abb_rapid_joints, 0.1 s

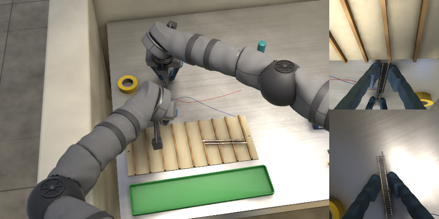R joints 80 -7 -89 20 -141 87 44, 774 -100 22, 29 -23 -93, -61 -79 0, 14. L joints 83 23 -99 87 -128 62 -164, 642 2 21, 37 -30 -88, 63 78 0, 14. Camera 38 333 956, 53 -30 -79, -52 -85 -2
T_ROB_R: MoveAbsJ [80.2,-7.1,-89.3,19.8,-141.5,87.0,44.3], vmax, fine, tool0;
T_ROB_R: g_MoveTo 14.3;
T_ROB_L: MoveAbsJ [82.6,23.1,-99.3,86.9,-128.0,61.7,-164.0], vmax, fine, tool0;
T_ROB_L: g_MoveTo 14.2;

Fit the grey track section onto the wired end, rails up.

T_ROB_R: MoveAbsJ [80.2,-7.1,-89.3,19.7,-141.5,87.0,44.3], vmax, fine, tool0;
T_ROB_R: g_MoveTo 7.3;
T_ROB_L: g_MoveTo 7.2;
